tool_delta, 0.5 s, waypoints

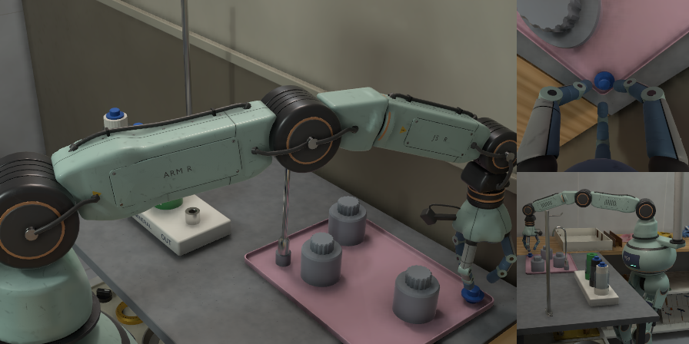R 387 764 1001, 4 100 -3, 62 0 79, 37, tips 0 -27 147, 23 13 147, -23 13 146. Base. Camera 1647, 0 49 87, 100 0 0

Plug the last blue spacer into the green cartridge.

R502504528500500500501i499500500m499500500 B500500500
